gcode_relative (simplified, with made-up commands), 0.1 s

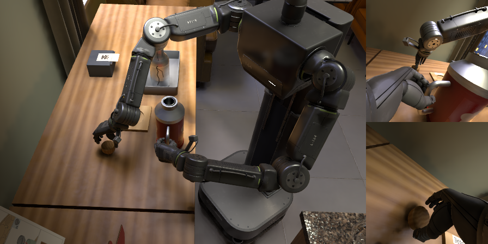R 646 -210 51, 0 -1 -100, 63 -77 0, 59, tips 13 4 104, 18 76 105, 3 76 105, -11 75 102, -23 74 92. L 480 -54 112, -50 -71 -50, -82 58 0, 12, tips 13 -27 104, 18 -52 105, 4 -52 105, -10 -52 102, -23 -54 91. Base. Camera 824 533 964, -39 -55 -74, -83 56 2

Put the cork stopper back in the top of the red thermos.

T1 G91 G1 X-0.2 Y0.5 Z-4.6 A0.0 B0.0 C0.0 S50.4
T1 M100 (thumb) 0.0 1.1 0.0
T1 M100 (middle) 0.0 -1.1 0.0
T2 G91 G1 X0.0 Y0.0 Z0.0 A0.0 B0.0 C0.0 S11.3
